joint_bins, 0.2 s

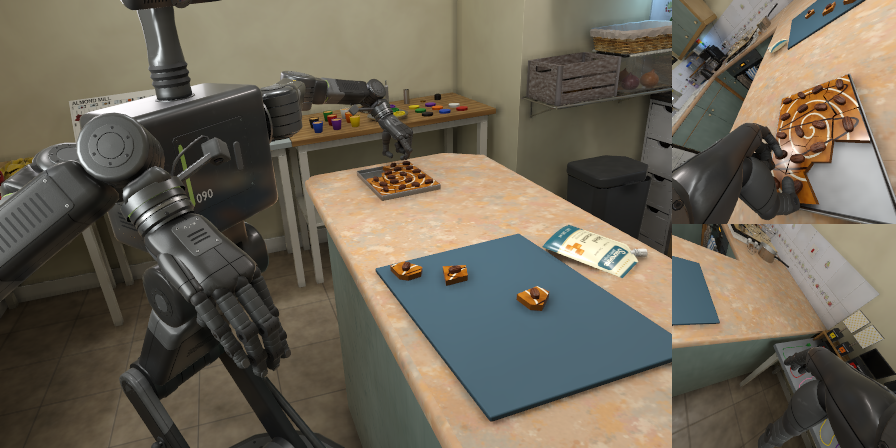R joints 66 64 -40 129 -113 98 -127, 399 -267 1133, 0 0 -100, 100 0 0, 96, tips 15 -12 123, 21 106 124, 4 106 125, -13 107 122, -28 104 102. L joints 93 128 -108 51 137 -77 -96, -31 755 954, 0 0 -100, -99 16 0, 18, tips 17 -23 107, 17 -70 108, 7 -43 71, -10 -40 63, -22 -40 56. Torso joints 352. Base. Camera 781 -538 1458, -58 69 -42, 79 60 -10

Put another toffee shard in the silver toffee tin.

129 128 128 128 129 129 128 255 128 128 128 128 128 128 128 128 128 128 128 128 128 128 128 115 125 133 157 131 126 118 49 128 128 128 128 128 128 128 128 129 128 128 129 128 128 129 127 128 128 128
